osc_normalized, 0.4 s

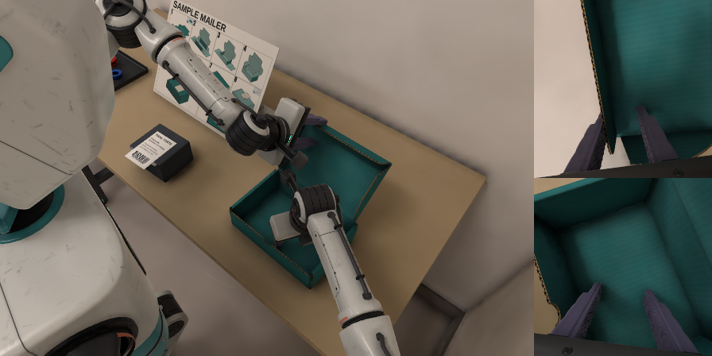R 459 -64 18, 10 27 -96, 93 -35 0, 64. L 614 45 192, 82 12 -56, -56 -8 -83, 42. Base. Camera 144 -365 790, 39 49 -78, 78 -62 0

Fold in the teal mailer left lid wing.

[0.003, -0.119, 0.579, -0.020, -0.027, 0.108, -0.56, -0.585, 0.102, 0.356, -0.082, 0.499, 0.024, -0.48, 0.000, 0.000, 0.000]
